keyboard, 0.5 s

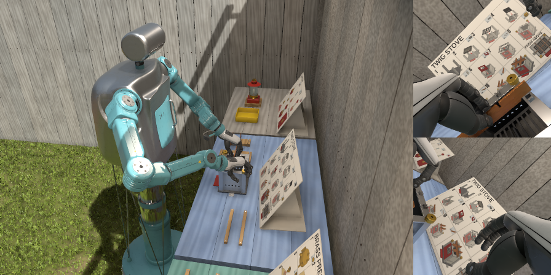R 120 870 1181, 31 94 13, 86 -34 38, 32, tips 16 23 124, 24 71 125, 6 70 125. L 104 911 1410, 11 99 -2, -98 11 16, 0, tips 14 -41 124, 23 -53 125, 6 -54 125. Base. Camera 1073, -2 50 87, 100 3 0

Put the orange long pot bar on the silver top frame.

L> f12
